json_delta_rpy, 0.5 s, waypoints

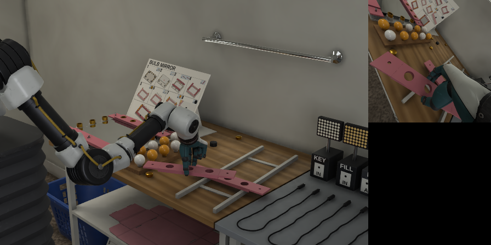R 538 -320 93, 0 -1 -100, 91 41 0, 43, tips 15 17 124, 23 76 125, 7 76 125, -10 43 56, -22 42 51. Base. Camera -616 -1256 779, 73 60 -34, 64 -77 -1

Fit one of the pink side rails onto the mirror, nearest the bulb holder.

{"arm": {"position": {"x": 36.3, "y": 94.5, "z": 0.1}, "rotation": {"roll": 0.3, "pitch": -0.2, "yaw": 35.5}, "grip": 0.30, "thumb": {"thumb_x": 4.0, "thumb_y": 42.3, "thumb_z": -15.4}, "index": {"index_x": -2.1, "index_y": -23.1, "index_z": -6.0}, "middle": {"middle_x": -1.0, "middle_y": -22.2, "middle_z": -7.5}, "ring": {"ring_x": -0.1, "ring_y": 0.3, "ring_z": -0.1}, "little": {"little_x": 0.4, "little_y": 0.0, "little_z": -0.1}}}
